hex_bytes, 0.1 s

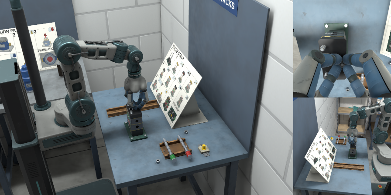R -96 927 1373, 0 100 0, 86 0 -52, 11, tips 0 -14 156, 15 0 157, 0 16 156, -15 0 156. Base. Camera 1080, -3 54 84, 100 5 0

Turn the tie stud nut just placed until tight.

7FD7FD8018067FBAA4FFB800800800800800800800800800800800800800800800
